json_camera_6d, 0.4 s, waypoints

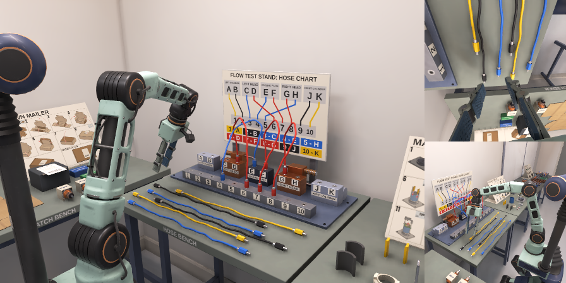R -185 81 1317, -34 82 46, -45 29 -84, 47. Base. Camera 572, -4 -96 -29
{"arm": {"position": [-0.185, 0.081, 1.317], "rotation": [0.825, 0.496, -0.272, -0.452, 0.288, -0.844], "gripper": 0.047}, "base": [0.000, 0.000, 0.000]}

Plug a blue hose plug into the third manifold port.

{"arm": {"position": [-0.224, 0.126, 1.342], "rotation": [0.554, 0.802, -0.223, -0.652, 0.251, -0.716], "gripper": 0.047}, "base": [0.000, 0.000, 0.000]}
